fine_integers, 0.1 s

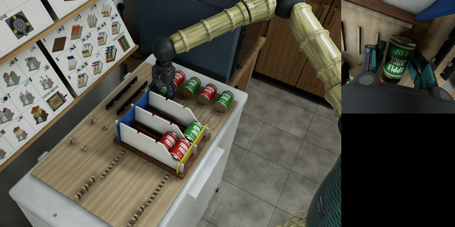R 732 -483 896, 0 -1 -100, 92 -39 0, 67. Camera 600 485 1884, 6 -66 -75, -99 -14 4
73161,-48323,89648,26105,17362,-37,6695

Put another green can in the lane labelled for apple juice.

73194,-48270,89587,26107,17366,-33,2692
